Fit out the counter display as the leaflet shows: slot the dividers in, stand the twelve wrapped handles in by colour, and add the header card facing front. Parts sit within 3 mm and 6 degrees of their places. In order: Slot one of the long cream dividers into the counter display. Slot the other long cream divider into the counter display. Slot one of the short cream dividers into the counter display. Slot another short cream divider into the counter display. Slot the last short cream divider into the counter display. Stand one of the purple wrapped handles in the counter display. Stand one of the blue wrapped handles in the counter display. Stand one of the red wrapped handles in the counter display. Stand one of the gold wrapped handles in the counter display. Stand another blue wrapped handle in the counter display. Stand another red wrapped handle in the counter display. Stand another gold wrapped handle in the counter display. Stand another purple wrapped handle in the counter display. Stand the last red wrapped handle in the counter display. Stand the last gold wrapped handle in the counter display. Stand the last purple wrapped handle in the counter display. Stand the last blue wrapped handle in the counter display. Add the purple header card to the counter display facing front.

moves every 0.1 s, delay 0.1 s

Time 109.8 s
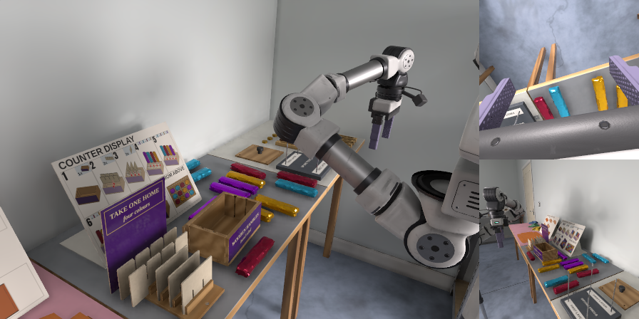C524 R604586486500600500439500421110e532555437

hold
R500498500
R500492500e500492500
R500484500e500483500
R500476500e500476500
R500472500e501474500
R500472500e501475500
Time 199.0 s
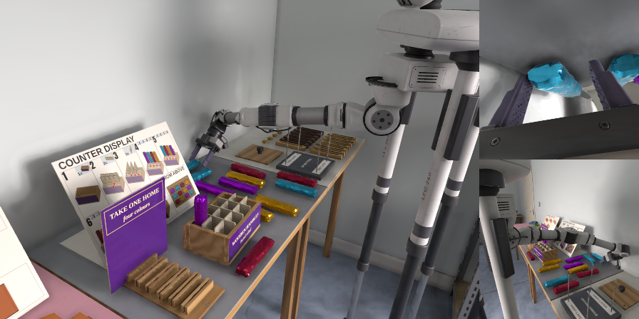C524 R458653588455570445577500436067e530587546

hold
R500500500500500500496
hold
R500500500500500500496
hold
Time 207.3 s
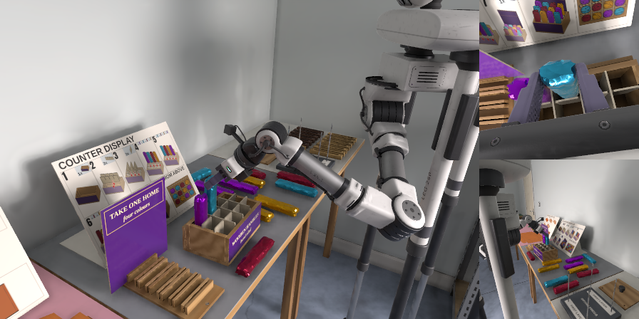C524 R482615465436571529545503589038e598614428

R501514498
hold
R500500500
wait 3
R500501499
R500502499
R500504499500500500510
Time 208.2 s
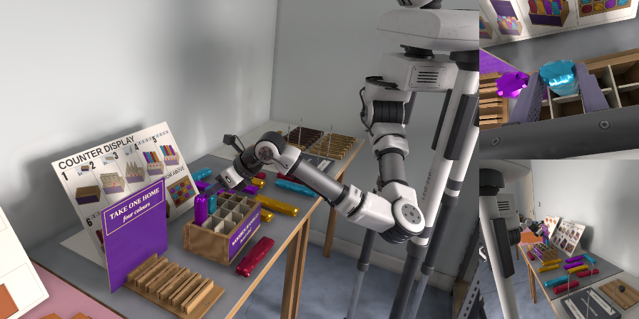C524 R482618464437571530545503589038e600616429

R499504500500500500505
hold
hold
hold
hold
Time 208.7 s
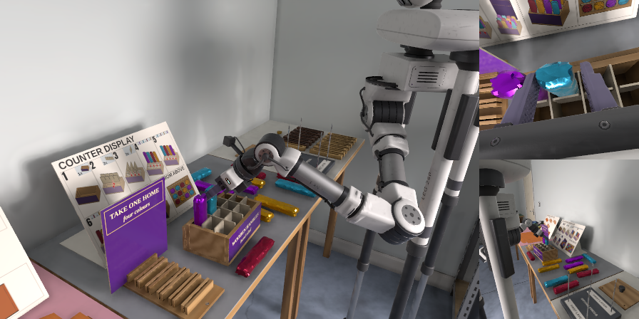C524 R482619464436571530545503589043e600617430

hold
hold
R503489499
R507478497
R509472496
R508474496
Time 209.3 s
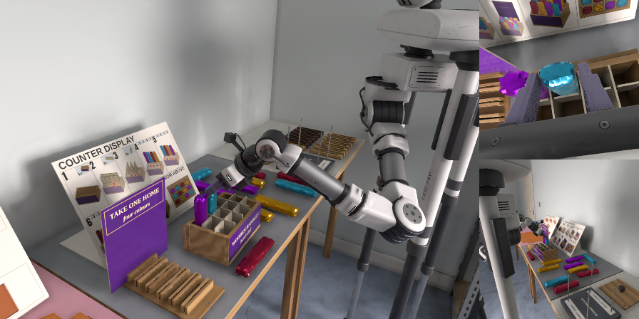C524 R484614463436571530545503589043e600613427

R504483498
hold
hold
hold
R499500501
R497500506 B498501504
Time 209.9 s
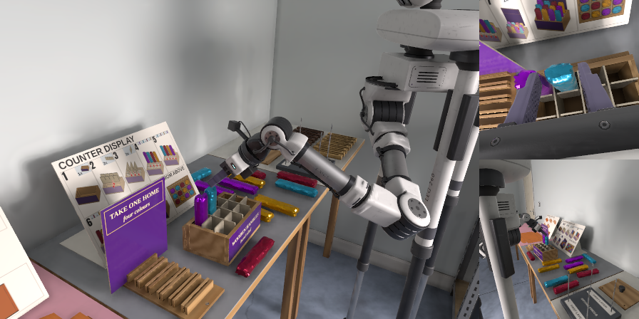C524 R485608463436571530545503589043e600611426

R493500514500502500500 B496503508
R490500522500503500500 B493505513
R487500527500503500500 B491506517
R484500532500504500500 B490506520
R483500534500504500500 B489506521
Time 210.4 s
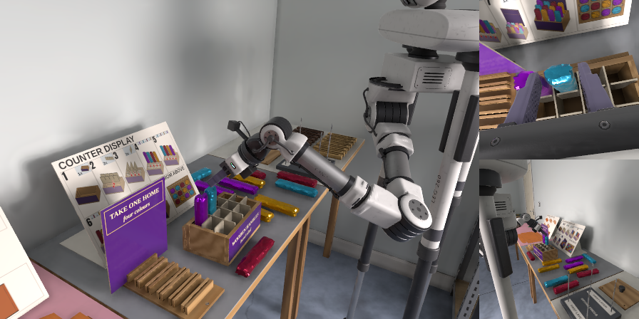C524 R485608463436571530545503589043e599609421

R484500534500504500500 B489507521
R485500531500504500500 B490507520
R487499527500504500500 B491506518
R489500522 B493504514
R493500515 B495503509
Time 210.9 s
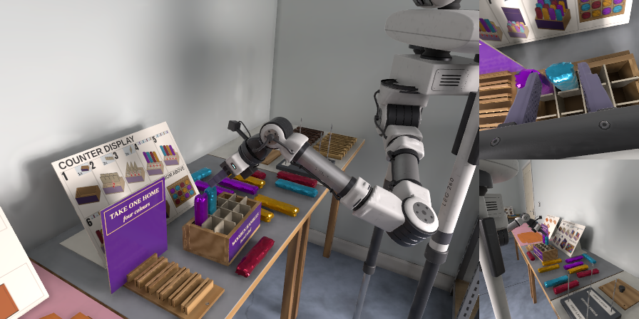C524 R486608462437572530545502589043e598607415

R496500507500501500500
R498501502
hold
hold
hold
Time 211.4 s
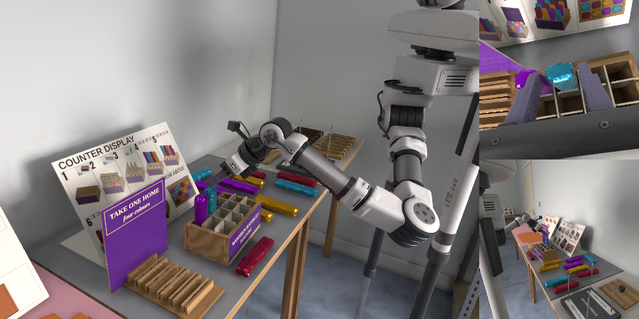C524 R485608463437572530545502589043e598607414

hold
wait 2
R500499500
Re498501499
Re497503498
Re496506497
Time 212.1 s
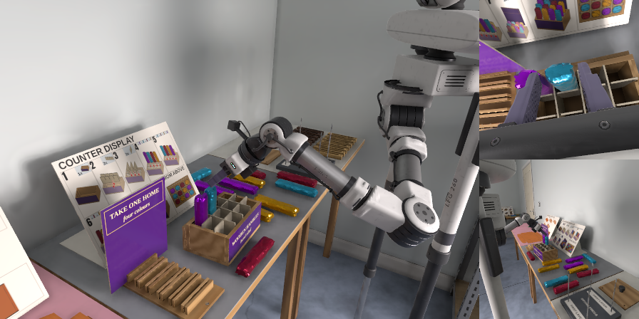C524 R485608463437572530545502589043e597607414

Re495506497
Re494507497
Re494507497
Re494507497
Re494507497
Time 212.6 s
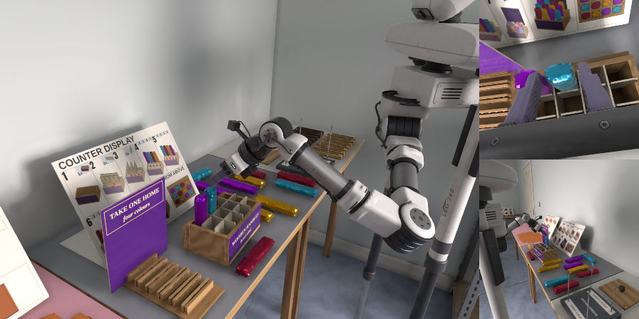C524 R485608463437572530545502589043e595611412

R500500500e494507497
Re495507498
R500500499e496505498
Re498503499
R500501500
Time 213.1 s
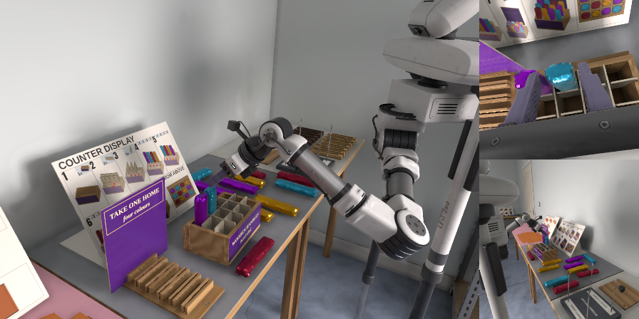C524 R485608463437572530545502589043e592614411

hold
hold
hold
R507501512499500498507
R514501526497500495500
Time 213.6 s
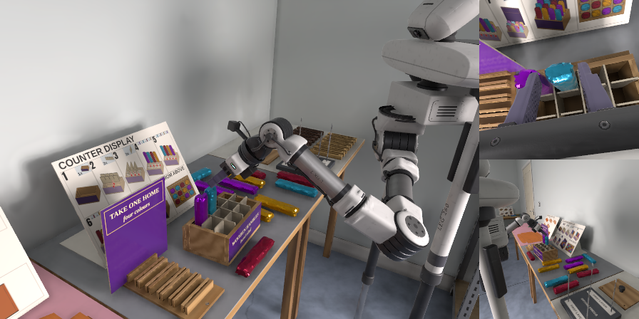C524 R486608463437572530545502589043e592613411

R521503542495500490500
R525505550492500486500
R527507555491501483500
R527507555490501482500
R527506555490501481500
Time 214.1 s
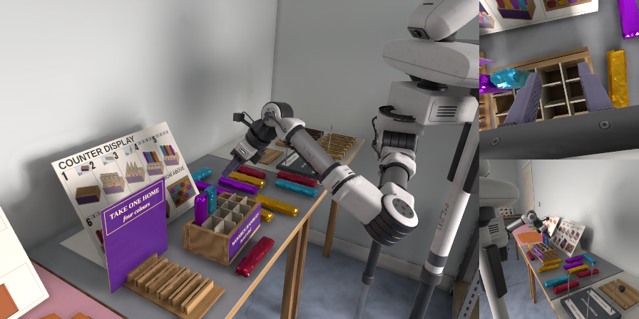C524 R497610485454586521546504589045e578598415

R527506555490501481500
R527506555491501481500e453459534
R527507554491500482500e457457538
R527509553491500482500e461455543
R527512552491501482500e463462547
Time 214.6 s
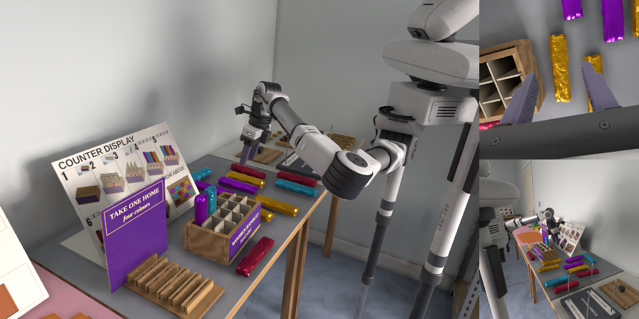C524 R511614513483599504548504588050e556577432

R527516552492501482500e463477551
R527519551492501483500
R526522551492500483500
R526523550492500483500e471495559
R525523551492501483500e475497561
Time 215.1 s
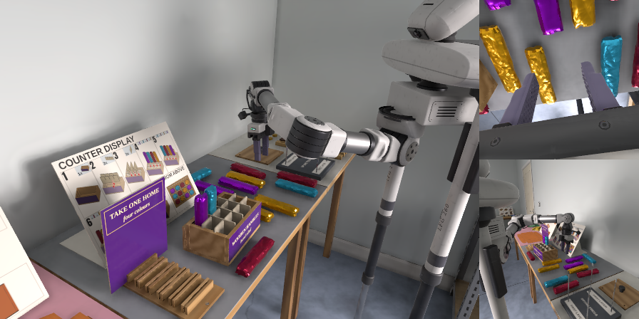C524 R525623538514598489550503587050e538571460

R525522550493501484500
R526523550493500484500
R525523549492500484500e486516562
R521519542493501486500e492508557
R517514533495501489500e496508545
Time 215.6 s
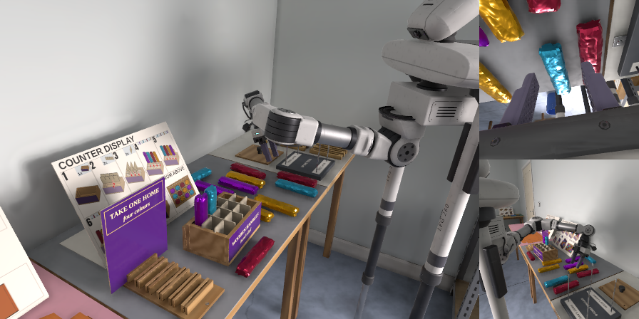C524 R538634563540588475551501586050e530576491

R509508519498500494500e498508524
R504504507e499505509
Re500499499
hold
hold
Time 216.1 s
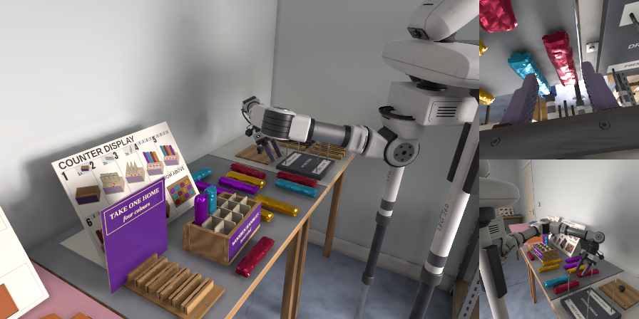C524 R542637570547584472552500586050e530577497

R504509498497499495500
R510517495494499490500
R513523494493499487500
R512521494493499488500e499517508
R509514496496499492500e499509508
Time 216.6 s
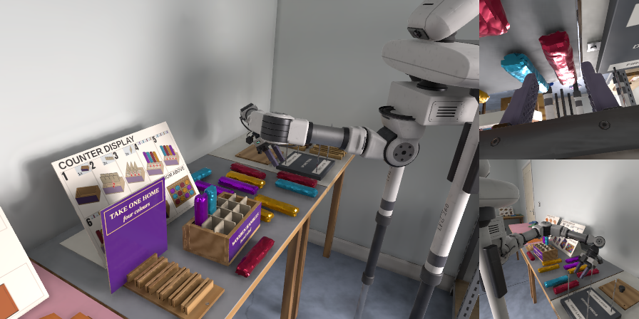C524 R545643568557575467550500586050e529585500

hold
R500500500500500499500
hold
R500500500
R501504499
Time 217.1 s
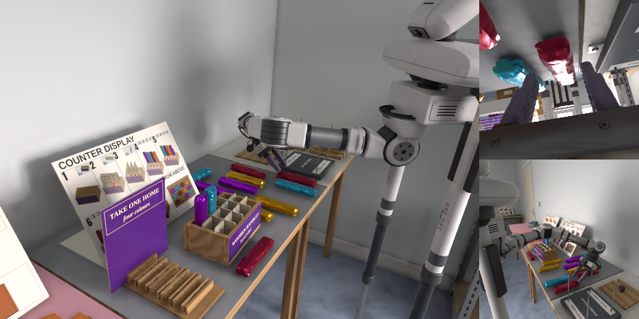C524 R547646567562571465550500587050e529585501

R503511498
R504516498
R504518498
R503515498
hold
